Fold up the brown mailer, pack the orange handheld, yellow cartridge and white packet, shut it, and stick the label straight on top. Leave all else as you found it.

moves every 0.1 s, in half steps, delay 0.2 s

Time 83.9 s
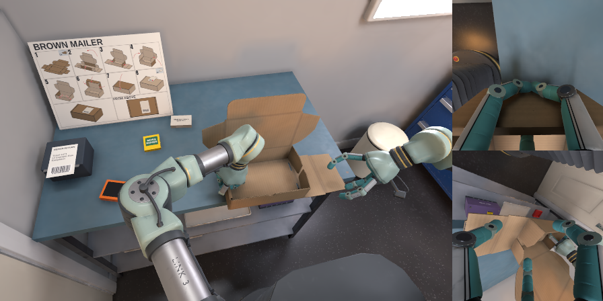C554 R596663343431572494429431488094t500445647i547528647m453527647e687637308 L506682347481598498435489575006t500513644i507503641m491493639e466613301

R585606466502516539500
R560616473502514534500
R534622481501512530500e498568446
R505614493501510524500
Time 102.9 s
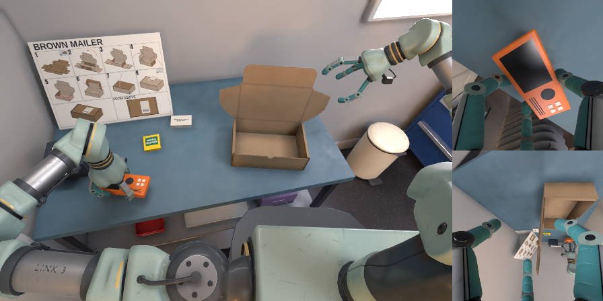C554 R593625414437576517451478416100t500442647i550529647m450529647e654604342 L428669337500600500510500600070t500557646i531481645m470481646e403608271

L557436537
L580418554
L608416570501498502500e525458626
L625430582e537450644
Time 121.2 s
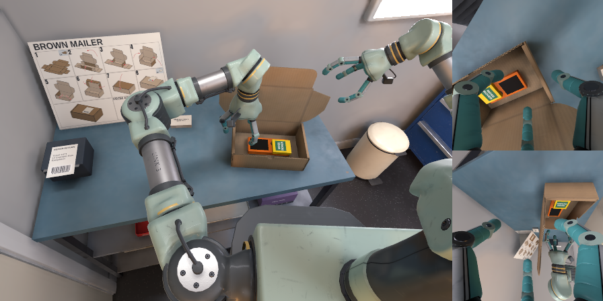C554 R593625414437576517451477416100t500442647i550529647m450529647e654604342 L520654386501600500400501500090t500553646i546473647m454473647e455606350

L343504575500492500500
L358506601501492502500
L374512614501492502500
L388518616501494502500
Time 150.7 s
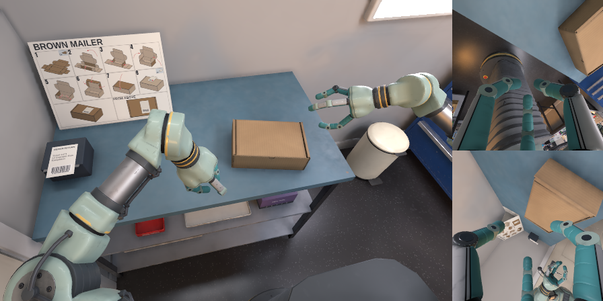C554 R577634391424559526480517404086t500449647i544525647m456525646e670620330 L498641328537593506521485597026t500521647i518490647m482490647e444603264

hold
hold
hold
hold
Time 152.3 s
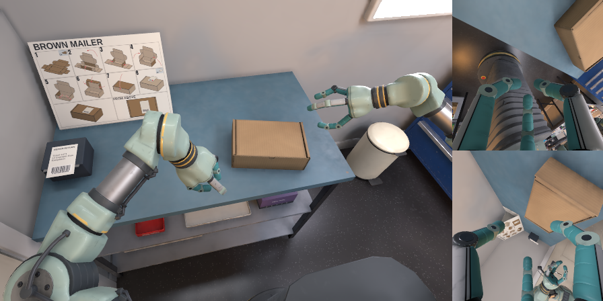C554 R576634391424559527479517404086t500449647i544525647m456525646e670620330 L499641329542590507525481595026t500521647i518490647m482490647e443604263

L527488525532520463500e492526486
L525482529538516460500e493532485
L520476538544512455500e491534479
L510468545551506455500e492542476
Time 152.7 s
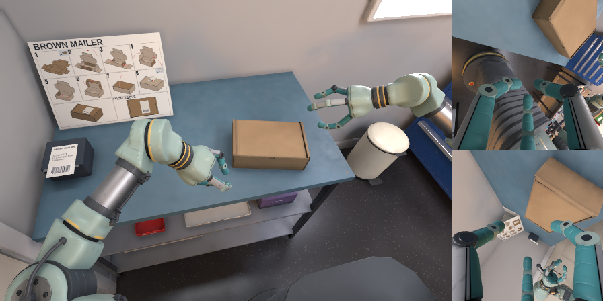C554 R576634391424559527480517404086t500449647i544525647m456525646e670621330 L503641332557581513529466589026t500521647i518490647m482490647e442607261

L498462552555500454500e491538472
L481454560559490456500e491540469
L461452566562478459500e491540466
L437452572563468463500e493540468
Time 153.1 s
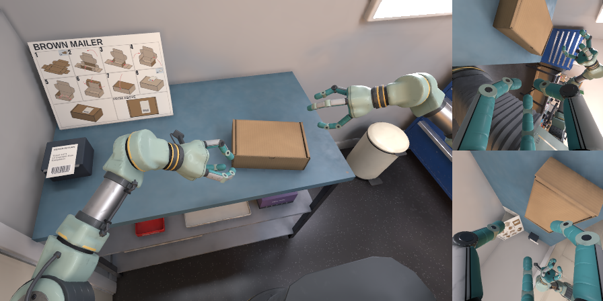C554 R576633391424559527480517404086t500449647i544525647m456525646e670621330 L506635341578555531519433571026t500521647i518490647m482490647e440613257

L408456574562456472500e492534463
L381464572558444477500e493534465
L355476568552434485500e494534459
L332492558543426494500e495534461
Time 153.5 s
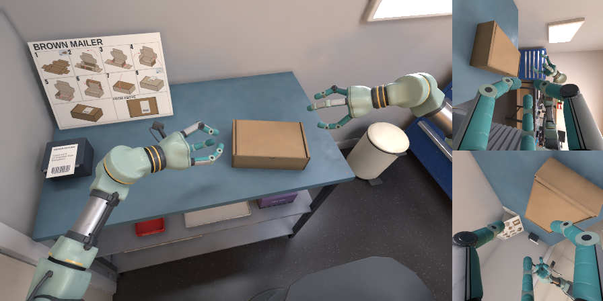C554 R576634391424559527480517404086t500449647i544525647m456525646e670621330 L495626354577523559493410544026t500521647i518490647m482490647e438619250

L312510546532420503500e495528458
L299528528522418508500e496526462
L291546509510416513500e496520462
L292562488498418517500e496516462
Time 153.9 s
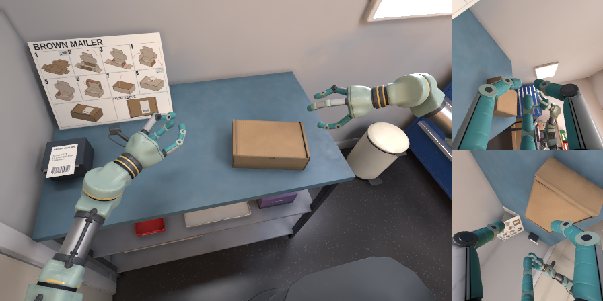C554 R576634391424559527480517404086t500449647i544525647m456525646e670621330 L466625365546502589478404514026t500521647i518490647m482490647e437624243

L297574468488420520500e497514464
L311582450479426522500e497510467
L325588436472432522500e498508471
L345588426465440520500e499506473
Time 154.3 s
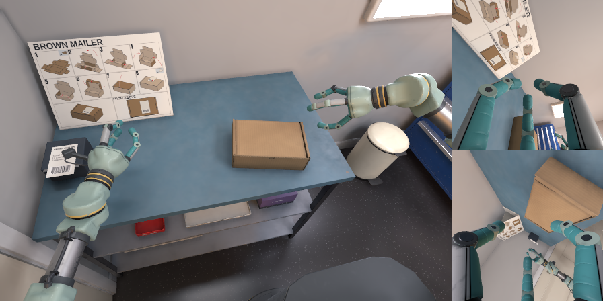C554 R576634391424559527480517404086t500449647i544525647m456525646e670621330 L430636364501506600483402506026t500521647i518490647m482490647e436626235

L364586421462448517500e500506477
L386578419463456514500e500502480
L407570420464462513500e499502483
L425560427467470510500e499500486
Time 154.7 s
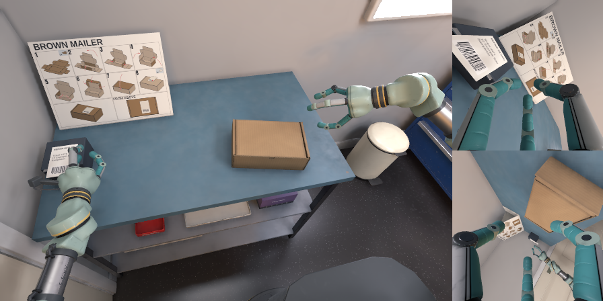C554 R576633391424559527480517404086t500449647i544525647m456525646e670621330 L405649353470520593489402518026t500521647i518490647m482490647e436627229

L442548436471476508500e500502490
L459536448477482506500
L473522463482488504500
L487512477
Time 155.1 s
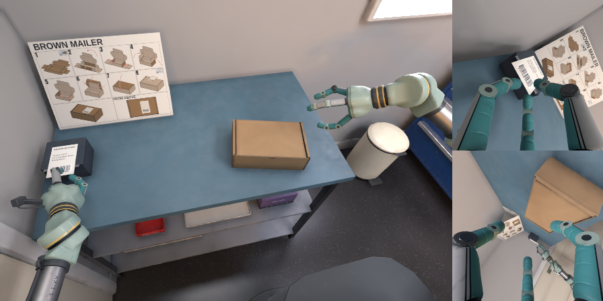C554 R576634391424559527480517404086t500449647i544525647m456525646e670621330 L389662340451536579491407536026t500521647i518490647m482490647e436627226

L494502489496496501500
hold
hold
hold
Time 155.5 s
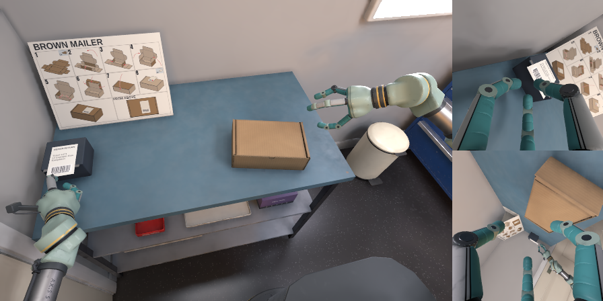C554 R576634391424559527480517404086t500449647i544525647m456525646e670621330 L386665336447540575490409541026t500521647i518490647m482490647e435626225

hold
hold
L504496499
hold
L504494499
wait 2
L503496498
hold
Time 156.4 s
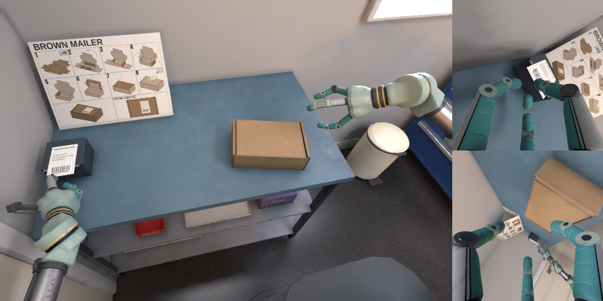C554 R576634391424559527480517404086t500449647i544525647m456525646e670621330 L386664336447540575490409541026t500521647i518490647m482490647e435626225

L502498503
L498502514
L497504525
L494506535
L494504538501502502500
L493500536
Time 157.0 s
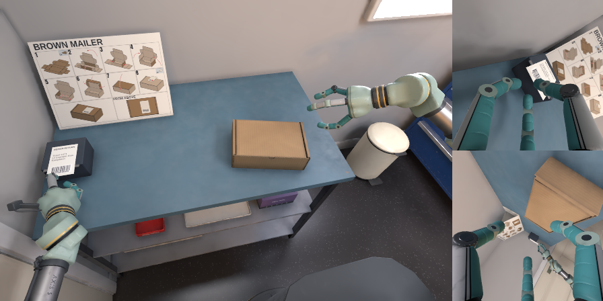C554 R576634391424559527479517404086t500449647i544525647m456525646e670621330 L385665338447540574490410541026t500521647i518490647m482490647e436627227

L493498531
L497496525
L499496518
hold
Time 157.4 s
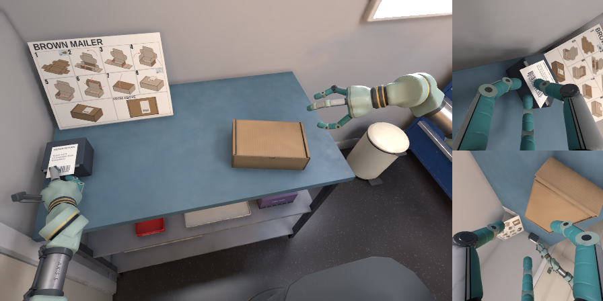C554 R576634391424559527480517404086t500449647i544525647m456525646e670621330 L384666344447539575491409541026t500521647i518490647m482490647e437630234

hold
L502496499
hold
hold
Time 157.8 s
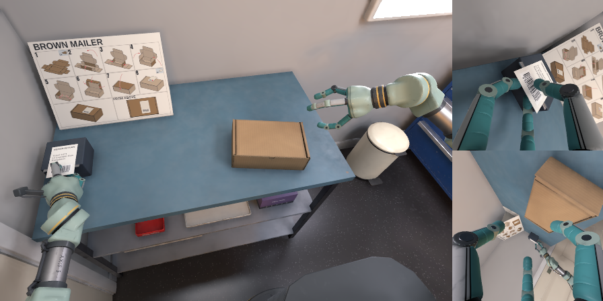C554 R576634391424559527480517404086t500449647i544525647m456525646e670621330 L383666347447539575491409541026t500521647i518490647m482490647e437631236

Lt500497500i497502500m503501500
Lt500495500i495503500m504502500
Lt500495500m505502500
Lt500495500i495503500m505503500
Lt500495500i495503500m505503500
Lt500495500i495503500m505503500
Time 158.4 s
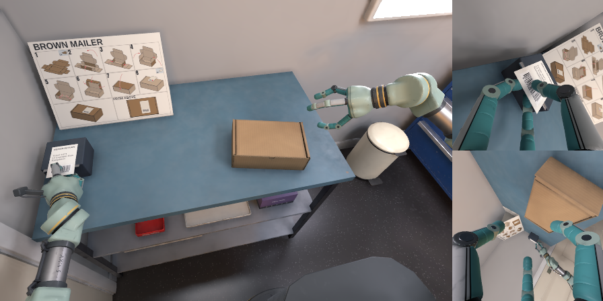C554 R576634391424559527479517404086t500449647i544525647m456525646e670621330 L383666347447539575491409541016t500516647i514492647m486491647e437631236

Lt500495500i495503500m505503500
Lt500500499i495503500m505503500
Lt500501499i494504499m505503499
Lt500497499i497502498m502501499
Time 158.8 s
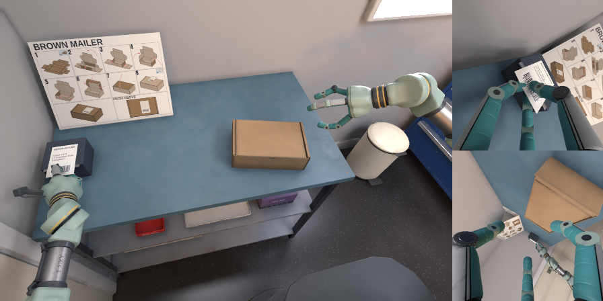C554 R576634391424559527480517404086t500449647i544525647m456525646e670621330 L383666347447539575491409541006t500512647i509494648m491495647e437631236

Lt500493498i493504495m504503497
Lt500490496i489506493m508504494
Lt500489495i488507492m510505493
Lm509505494
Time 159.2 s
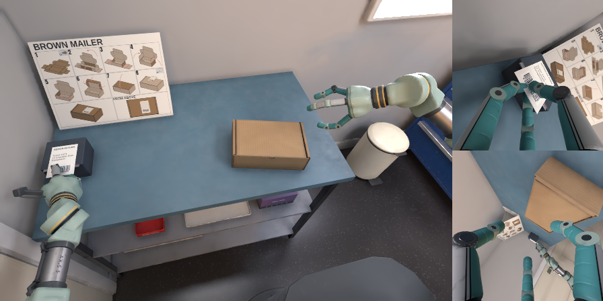C554 R576634391424559527480517404086t500449647i544525647m456525646e670621330 L383666347447539575491409541002t500511647i507495647m494497646e437631236

hold
hold
R502498499 L505498493
R500500500 L506496485
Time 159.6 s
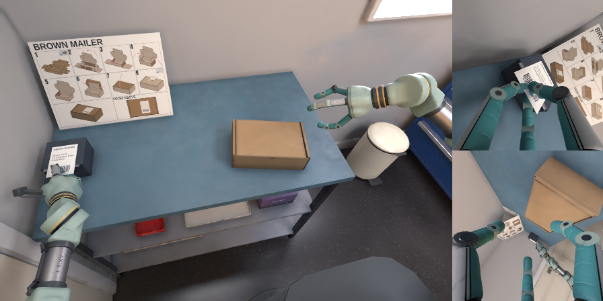C554 R576634391424559527480517404086t500449647i544525647m456525646e670621330 L383666347447539575491409541000t500510647i506496646m495497645e437631236

L509490473
R499500498 L513478462
R500498497 L515450448
R499498496 L517420444500500500500
R497500500 L522402447
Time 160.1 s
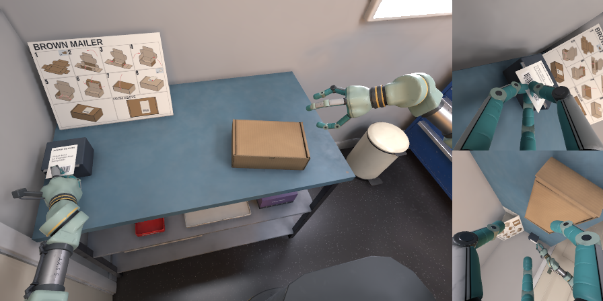C554 R576634392424559527479517404086t500449647i544525647m456525646e670621330 L384665345447539575491409541000t500510647i505496646m494498645e437629233

R497504502 L538400455
R497504502 L574420478500502500500
R497504502 L611446502500504500500
R495504504 L641472524500506500500
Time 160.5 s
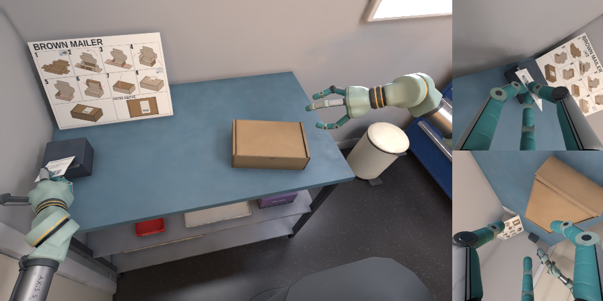C554 R575634392424559527480517404086t500449647i544525647m456525646e669621331 L387652335447539575490409541000t500509647i505496646m494498645e434620223

R494506505500502500500 L652484536500508500500
R492508503 L657492542500508500500
R492508503 L657496545500508500500
R491506505 L658496546500506500500
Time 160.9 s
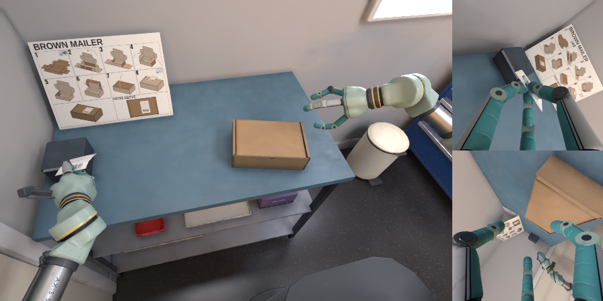C554 R574635392424559527479517404086t500449647i544525647m456525646e668622331 L407645338449540576491409541000t500509647i505496646m494498645e434619222

R491506505 L657496545500506500500
R488508504 L660496545500506500500
R488510504 L659498544500508500500
R488508504500502500500 L659496544501508502500
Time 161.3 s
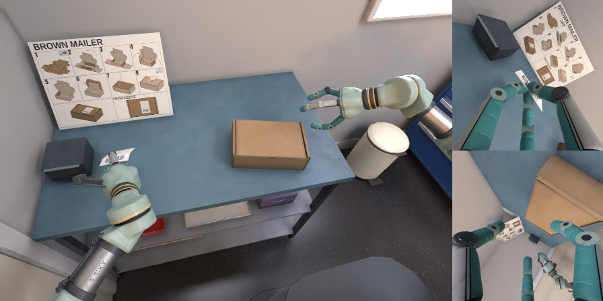C554 R572637394424559527479517404086t500449647i544525647m456525646e666622332 L433645346452540578493409542000t500509647i505496646m494498645e436627234

R489508506 L656496543500508500500
R490506503 L657496545500506500500
R490506503 L657496545500506500500
R490506503 L659498544501506502500
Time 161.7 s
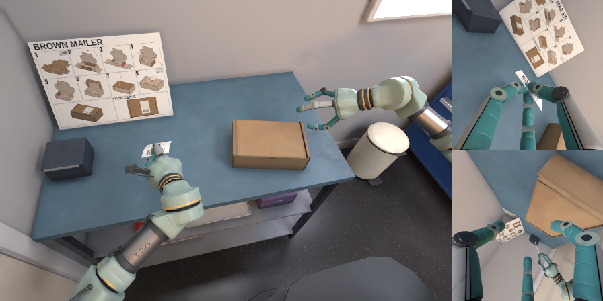C554 R570639395424559527478517404086t500449647i544525647m456525646e664623332 L456645352455540580495409542000t500509647i505496646m494498645e443636252

R492506503 L659498544501508502500
R492504503 L657496542
R494504502 L656496543500506500500
R493502501 L657498542500506500500
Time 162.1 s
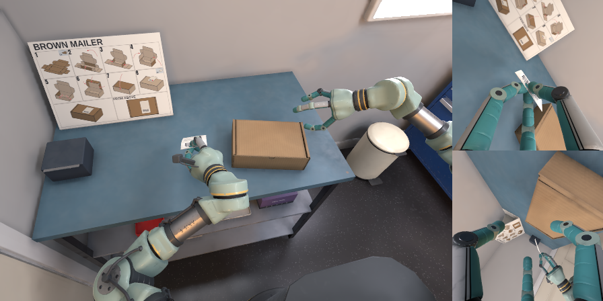C554 R568641396424559527478517404086t500449647i544525647m456525646e662624333 L486645361459539582497409542000t500509647i505496646m494498645e458645272

R494502499 L656498543500508500500
R494500499500502500500 L657498542500508500500
L656496543500508500500
R496500498 L654496542500508500500
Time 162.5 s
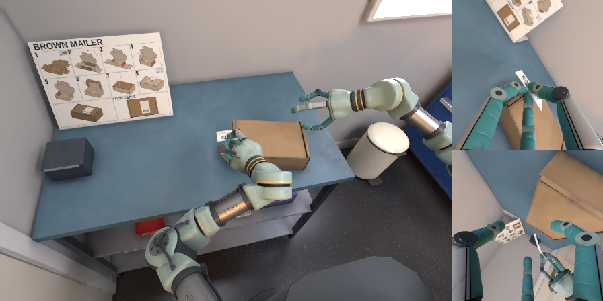C554 R567642396424559528478517404086t500449647i544525647m456525646e661625333 L509645368461540583498409542000t500509647i505497646m494498645e478650289

R496500498 L648496539
R496500498 L621496532502506499500
R496500498 L588498522
R496498498 L547496511
